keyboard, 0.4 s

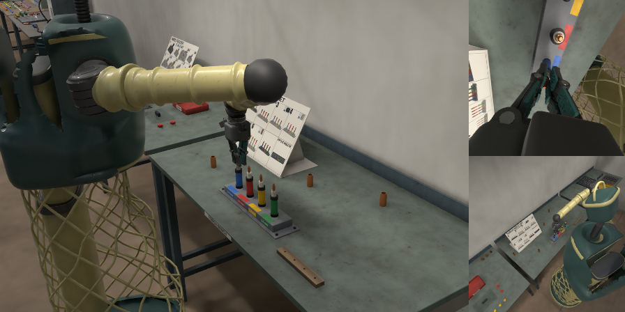R -25 801 1662, 0 100 0, -88 0 -48, 8. Base. Camera 957, -2 43 90, 100 5 0

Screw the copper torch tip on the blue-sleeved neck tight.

> a5 s1 e28 x8
